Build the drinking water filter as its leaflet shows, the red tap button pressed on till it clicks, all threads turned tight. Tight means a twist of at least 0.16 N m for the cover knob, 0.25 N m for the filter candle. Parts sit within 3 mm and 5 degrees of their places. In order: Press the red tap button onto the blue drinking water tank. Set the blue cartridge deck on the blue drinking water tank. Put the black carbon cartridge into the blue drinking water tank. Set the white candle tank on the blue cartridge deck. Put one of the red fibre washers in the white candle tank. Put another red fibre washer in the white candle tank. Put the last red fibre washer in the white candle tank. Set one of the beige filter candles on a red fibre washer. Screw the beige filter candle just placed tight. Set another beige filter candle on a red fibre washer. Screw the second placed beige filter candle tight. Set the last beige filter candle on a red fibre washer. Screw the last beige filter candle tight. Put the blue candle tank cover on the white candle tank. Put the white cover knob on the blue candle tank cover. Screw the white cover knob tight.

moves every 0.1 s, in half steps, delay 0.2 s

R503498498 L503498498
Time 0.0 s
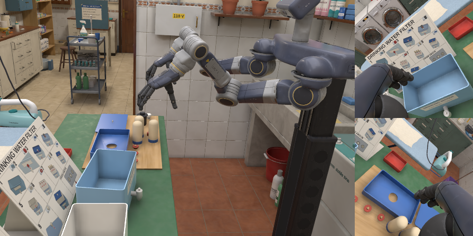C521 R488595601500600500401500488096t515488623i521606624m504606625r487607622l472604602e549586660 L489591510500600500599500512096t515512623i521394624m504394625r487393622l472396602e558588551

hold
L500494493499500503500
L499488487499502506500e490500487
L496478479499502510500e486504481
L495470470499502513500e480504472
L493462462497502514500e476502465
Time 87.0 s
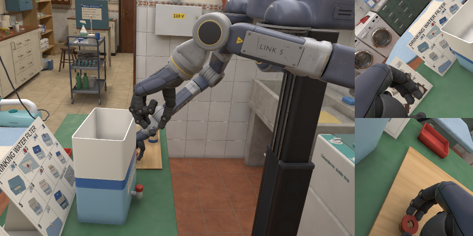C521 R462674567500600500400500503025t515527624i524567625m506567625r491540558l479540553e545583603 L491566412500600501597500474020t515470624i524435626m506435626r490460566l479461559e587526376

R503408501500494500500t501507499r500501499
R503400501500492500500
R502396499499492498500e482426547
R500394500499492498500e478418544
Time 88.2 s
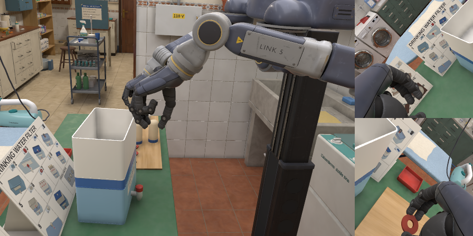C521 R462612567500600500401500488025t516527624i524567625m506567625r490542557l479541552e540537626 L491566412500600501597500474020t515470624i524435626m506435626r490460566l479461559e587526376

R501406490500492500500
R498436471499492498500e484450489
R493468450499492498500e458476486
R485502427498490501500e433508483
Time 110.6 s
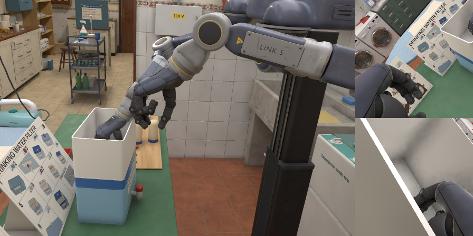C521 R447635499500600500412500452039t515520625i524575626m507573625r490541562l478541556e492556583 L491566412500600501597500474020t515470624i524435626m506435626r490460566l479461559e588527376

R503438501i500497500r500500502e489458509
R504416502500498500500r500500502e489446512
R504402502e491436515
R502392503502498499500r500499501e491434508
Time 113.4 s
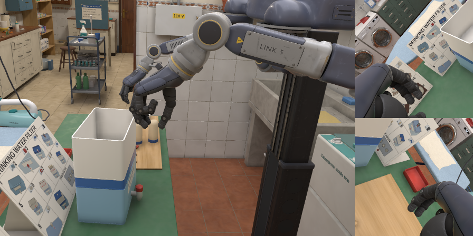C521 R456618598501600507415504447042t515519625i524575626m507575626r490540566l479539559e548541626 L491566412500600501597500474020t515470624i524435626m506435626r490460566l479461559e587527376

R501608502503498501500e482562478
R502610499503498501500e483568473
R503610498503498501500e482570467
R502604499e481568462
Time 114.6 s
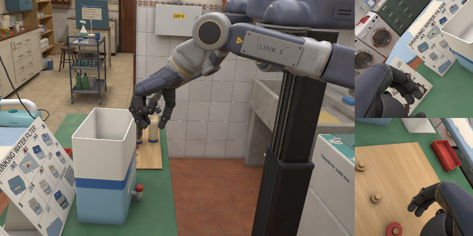C521 R457668601502600510417507445042t515519625i524575626m507575626r490540566l479539559e541573611 L491566412500600501597500474020t515470624i524435626m506435626r490460566l479461559e587527376

hold
R499498498
hold
hold
hold
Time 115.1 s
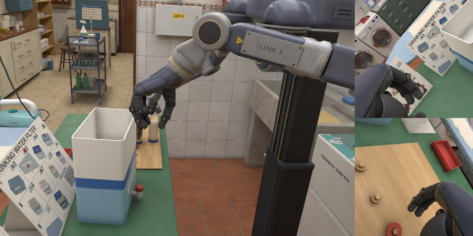C521 R456668601502600510417507444042t515519625i524575626m507575626r490540566l479539559e541573611 L491566412500600501597500474020t515470624i524435626m506435626r490460566l479461559e587527376

R508508502500502500500
R515520502
R515532502
R511536503t500501500i500499500m499499500
R507532500t501506499i500497499m499497499r500500499
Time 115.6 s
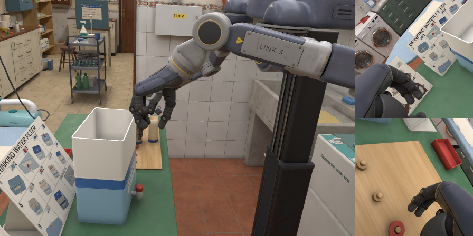C521 R458670601502600510417507445042t515519625i524575626m507575626r490540566l479539559e542575610 L491566412500600501597500474020t515470624i524435626m506435626r490460566l479461559e587527376

R504522500t500502500i500498500m500498500r500501500
R503510501t500504500i500498500m500498500r500500499
Rt500499500i500500501m500500501r500500501
hold
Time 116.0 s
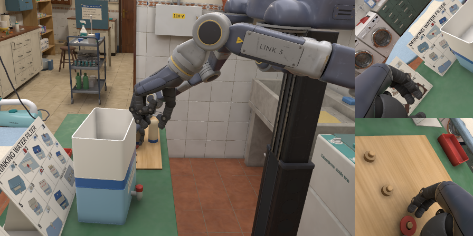C521 R459677601502600510417507445036t515522624i524573625m506573625r490540566l479539559e541579606 L491566412500600501597500474020t515470624i524435626m506435626r490460566l479461559e587527376

Rt500503500i500496500m500496500
Rt500510500i500491499m500489499
Rt500504500i500496499m500497499r500500499
Rt500499500i500497500m500499500
Rt500503499i500499500m500498499
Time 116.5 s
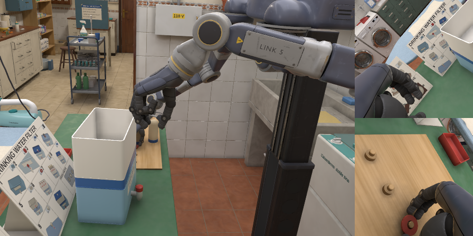C521 R459677601502600510417507445028t515526624i524569626m506568626r490540566l479539559e541580606 L491566412500600501597500474020t515470624i524435626m506435626r490460566l479461559e587527376

Rt500508498i499497499m500495498r500500498l500500498
Rm500495499r500500497
Rm500496499r500500497l500500497
R502500499r500500497
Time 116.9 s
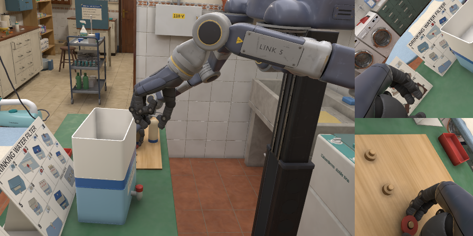C521 R459677601502600510417507445026t515526624i524567625m506567625r490540565l479539559e541580606 L491566412500600501597500474020t515470624i524435626m506435626r490460566l479461559e587527376

Rr500500497l501501498
Rr500500497l501501498
R501498502
R501492502r500501498l500500498
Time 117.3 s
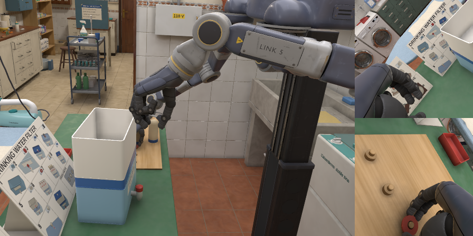C521 R459677601502600510417507445025t515527624i523567625m506567625r490540561l479540555e541580606 L491566412500600501597500474020t515470624i524435626m506435626r490460566l479461559e587527376

R502480499
R502462499500502500500e508472528
R501444502r499501499l500501499
R503424501499504498500
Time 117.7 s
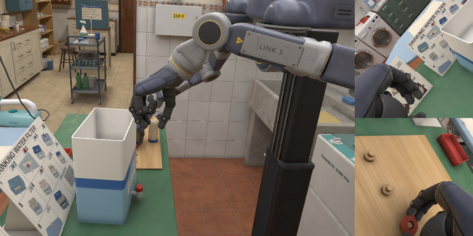C521 R459676601502600510417507445025t515527624i523567625m506567625r490541559l479540553e542579607 L491566412500600501597500474020t515470624i524435626m506435626r490460566l479461559e587527376

R503408501499506498500
R503400501500506500500e514426545
R503396498500508500500e512420542
R501398490500508500500e507422533
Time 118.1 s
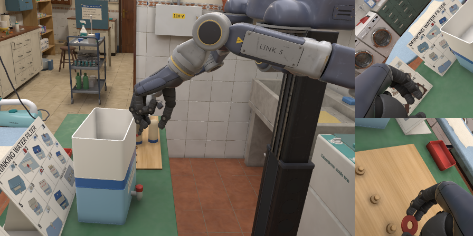C521 R459659601502599510415507448025t515527624i523567625m506567625r490542558l478541552e545568616 L491566412500600501597500474020t515470624i524435626m506435626r490460566l479461559e587527376

R498406478497508499500e500428526
R493418455497508499500e486434518
R492430434500508500500e471440511
R490438419500508500500e464454503
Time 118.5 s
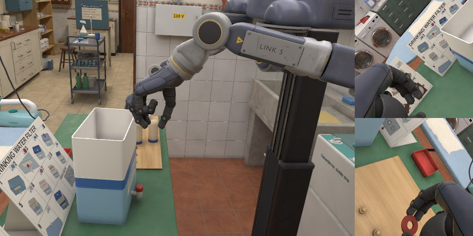C521 R459637599503600509412507453025t515527624i523567625m506567625r490542558l478541552e547550624 L491566412500600501597500474020t515470624i524435626m506435626r490460566l479461559e587527376

R487444411500510500500
R488446409500510500500
R488446409497508499500
R488444409497508499500
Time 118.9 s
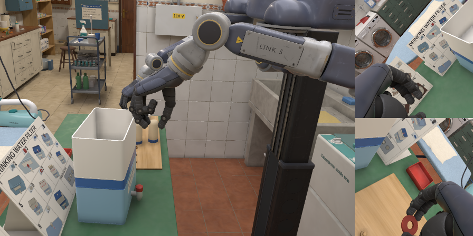C521 R456623582503599510409507458025t515527624i523567625m506567625r490542558l478541552e540540625 L491566412500600501597500474020t515470624i524435626m506435626r490460566l479461559e587526376

R489446410500508500500e439494482
R489446410500508500500e430490475
R488446409500508500500e427490470
R488446409500508500500e422486462
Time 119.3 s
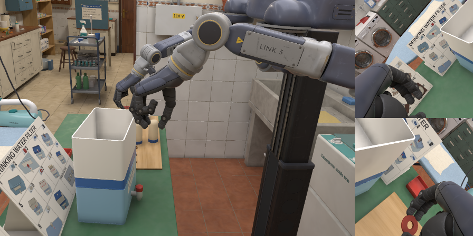C521 R454611562504600509407507464025t515527624i523567625m506567625r490542558l478541552e529539622 L491566412500600501597500474020t515470624i524435626m506435626r490460566l479461559e587527376

R488444409500508500500
R490444409500508500500
R489446410500508500500
R489454415500508500500e428480434
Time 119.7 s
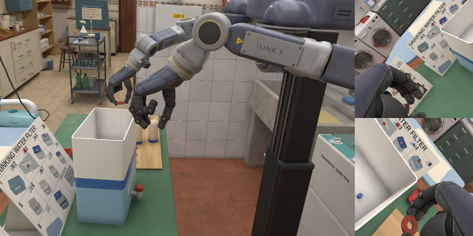C521 R450599542505599509405507470025t515527624i523567625m506567625r490542558l478541552e512536614 L491566412500600501597500474020t515470624i524435626m506435626r490460566l479461559e587527376

R492468423500508500500e438482435
R493502443e458498451
R497540464498502501500e475520464
R500574486498502501500e490540480
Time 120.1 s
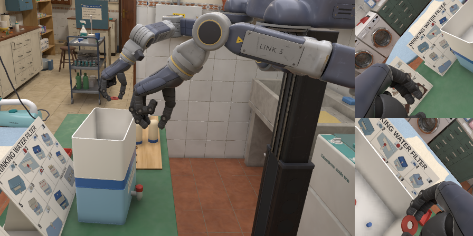C521 R448589523505599509403507476025t515527624i523567625m506567625r490542558l478541552e497532600 L490566412500600501597500474020t515470624i524435626m506435626r490460566l479461559e588526376

R502594499e500554488
R504598502e504556491
R502588503e505550490
R503566501e504536491
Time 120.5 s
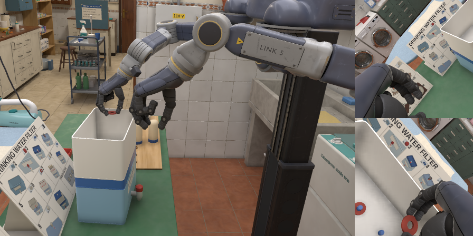C521 R447604518505599509403507477025t515527624i523567625m506567625r490542558l478541552e494540595 L491566412500600501597500474020t515470624i524435626m506435626r490460566l479461559e588527376

R503542501
R504520502
hold
hold
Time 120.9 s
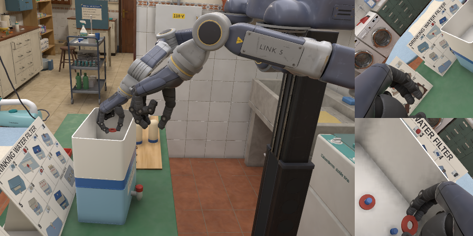C521 R447619517505600508403507477025t515527624i523567625m506567625r490542558l478541552e495548593 L491566412500600501597500474020t515470624i524435626m506435626r490460566l479461559e588527376

R501498502
R501500502
R502508503
R503518505
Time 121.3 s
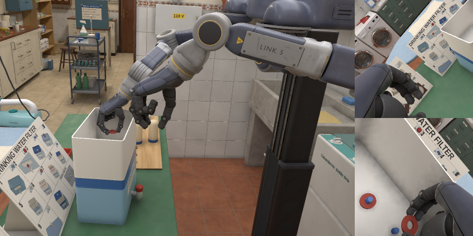C521 R447620518505600508403507477025t515527624i523567625m506567625r490542558l478541552e495549593 L491566412500600501597500474020t515470624i524435626m506435626r490460566l479461559e588527376

R501528506
R503534508
R503536508500500500500
R503534508e502512496
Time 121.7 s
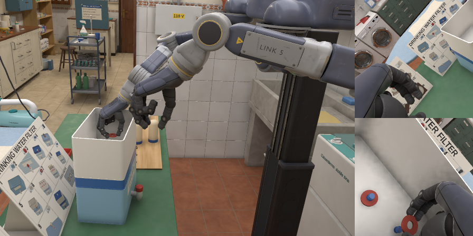C521 R447625518505600508403507477025t515527624i523567625m506567625r490542558l478541552e496551593 L491566412500600501597500474020t515470624i524435626m506435626r490460566l479461559e588527376

R503524505
R502514503
R503508501i501498500m500495498r500501499
R500504500
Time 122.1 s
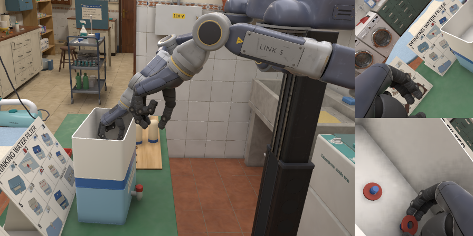C521 R447631519505600508403507477025t515527624i523567625m506567625r490542558l478541552e497554592 L491566412500600501597500474020t515470624i524435626m506435626r490460566l479461559e588527376

R502502499
hold
R504500500
R504500500
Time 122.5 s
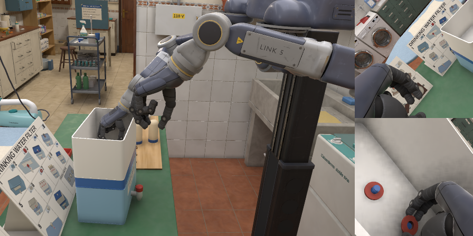C521 R447633519505600508403507477025t515527624i524566625m506566625r490542557l478541552e497555592 L491566412500600501597500474020t515470624i524435626m506435626r490460566l479461559e588527376

R507500503
R506500506
R503500505
R500500504
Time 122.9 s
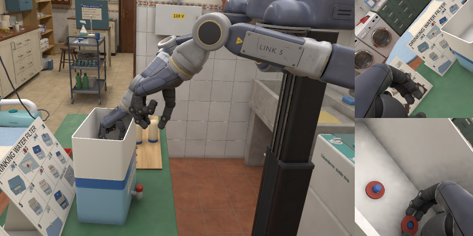C521 R448633519505600508403507477024t515527624i524566625m506566625r490542557l478541552e497556592 L491566412500600501597500474020t515470624i524435626m506435626r490460566l479461559e588527376

R499500506
R498500504
R497498499
hold
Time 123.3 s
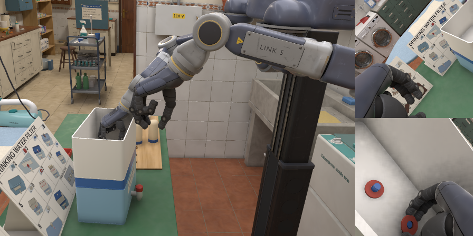C521 R448633520505600508403507477024t515527624i524566625m506566625r490542557l478541552e498556593 L491566412500600501597500474020t515470624i524435626m506435626r490460566l479461559e588527376

R502500499
hold
R503502501
R504502502
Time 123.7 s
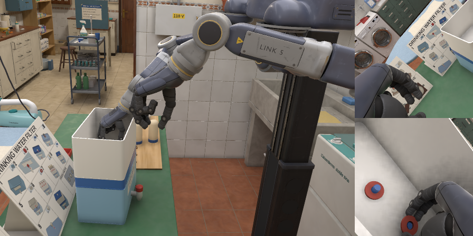C521 R447633519505600508403507477024t515527624i524566625m506566625r490542557l478541552e497556592 L491566412500600501597500474020t515470624i524435626m506435626r490460566l479461559e588527376

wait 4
R504500502
hold
hold
hold
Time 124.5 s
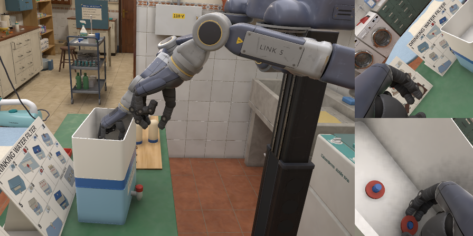C521 R447634519505600508403507477024t515527624i524566625m506566625r490542557l478541552e497556592 L491566412500600501597500474020t515470624i524435626m506435626r490460566l479461559e588527376

R502502503
R502504503
R503506501
R503506501
hold
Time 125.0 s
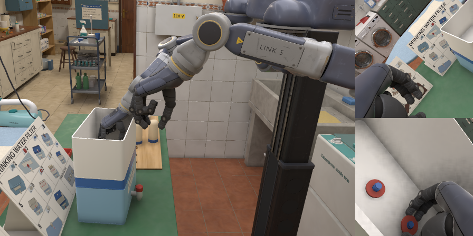C521 R448634520505600508403507477024t515527624i524566625m506566625r490542557l478541552e498556592 L491566412500600501597500474020t515470624i524435626m506435626r490460566l479461559e588527376

hold
Rt500503499m500498499
R504504502500502500500t500499500i500499500m500499500
Rt500499500i500502500m500502500
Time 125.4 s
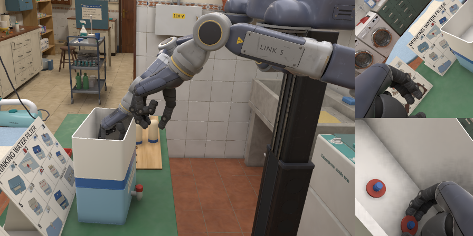C521 R448635519505600508403507477024t515527624i524566625m506566625r490542557l478541552e498557592 L491566412500600501597500474020t515470624i524435626m506435626r490460566l479461559e588527376

R504502502502500499500t500498500i500504500m500503500
Rt500497500i500505500m500504500
Rt500497500m500503500
Ri500505501m500502500
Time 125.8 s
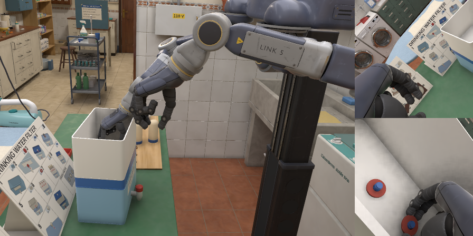C521 R448635519505600509403507478028t515524624i524566624m506568625r490542557l478541552e498557592 L491566412500600501597500474020t515470624i524435626m506435626r490460566l479461559e588527376

Ri500505501
R501494502i501506501
R501484502i501506501
R501462502m500501500r500499502l500499501e493476507
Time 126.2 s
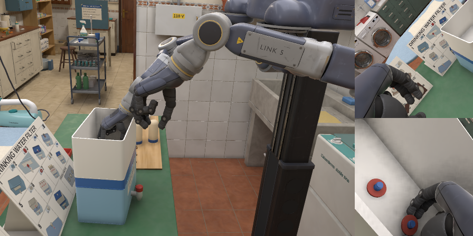C521 R448635519505599509403507478033t515522624i524569624m506571625r490542557l478541552e498557592 L491566412500600501597500474020t515470624i524435626m506435626r490460566l479461559e587527376

R502442503500502500500t500499500i499500500r500500503e492466510
R504422502498506501500i499499500m500501500r500500504l501497503e493460511
R503406501498510501500r500500504l501499505e492458510
R501398502498512501500m500501500r500500503e490454506
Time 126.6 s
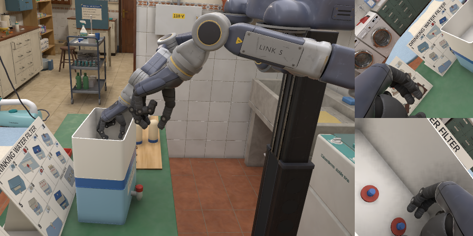C521 R448625520505600508402507479036t515522624i524573625m506572625r490542559l478540553e497553593 L490566412500600501597500474020t515470624i524435626m506435626r490460566l479461559e588527376

R501394502497514499500t500495500i500504500m500505500r500500502e489448505
R502394503499514498500t500487500i500513500m500513500r500500502l500500502e489448502
R503398505500512500500t500487500i500513500m500513500e492448503
R504422518498514501500i500508500m500508500r500499501
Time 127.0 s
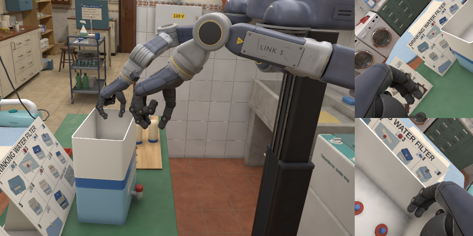C521 R448603520505600506401506489042t515518624i524575625m506576625r490542563l479539558e495542595 L491566412500600501597500474020t515470624i524435626m506435626r490460566l479461559e588527376

R507456538498514501500r500499501
R508496561498514501500
R510530581498514501500r500499501e547512553
R512548591498514501500
